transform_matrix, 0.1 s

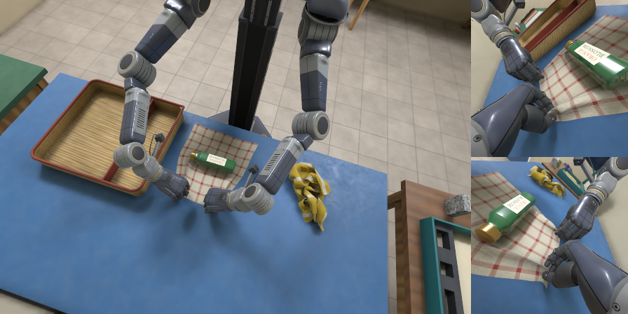R 604 -82 16, 1 0 -100, 6 100 0, 5, tips 15 39 125, 21 63 125, 4 55 126, -12 47 122, -28 49 110. L 605 66 15, 0 0 -100, -3 100 0, 3, tips 16 -40 123, 20 -60 124, 4 -57 125, -12 -54 122, -28 -56 109. Base. Camera 814 121 817, -45 -5 -89, -29 95 9
right matrix: -0.998 0.062 0.005 0.604 0.062 0.998 -0.001 -0.082 -0.005 -0.001 -1.000 0.016; gripper: 0.005; thumb: 0.015 0.039 0.125; index: 0.021 0.063 0.125; middle: 0.004 0.055 0.126; ring: -0.012 0.047 0.122; little: -0.028 0.049 0.110
left matrix: -1.000 -0.030 0.003 0.605 -0.030 1.000 -0.004 0.066 -0.003 -0.004 -1.000 0.015; gripper: 0.003; thumb: 0.016 -0.040 0.123; index: 0.020 -0.060 0.124; middle: 0.004 -0.057 0.125; ring: -0.012 -0.054 0.122; little: -0.028 -0.056 0.109
base: 0.000 0.000 0.000

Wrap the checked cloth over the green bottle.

right matrix: -0.998 0.064 0.001 0.604 0.064 0.998 -0.003 -0.082 -0.001 -0.003 -1.000 0.011; gripper: 0.000; thumb: 0.016 0.052 0.120; index: 0.021 0.055 0.123; middle: 0.005 0.047 0.123; ring: -0.012 0.051 0.122; little: -0.027 0.053 0.110
left matrix: -0.999 -0.033 -0.003 0.605 -0.033 0.999 0.000 0.068 0.003 0.000 -1.000 0.011; gripper: 0.000; thumb: 0.016 -0.050 0.120; index: 0.020 -0.057 0.123; middle: 0.005 -0.054 0.124; little: -0.027 -0.057 0.109
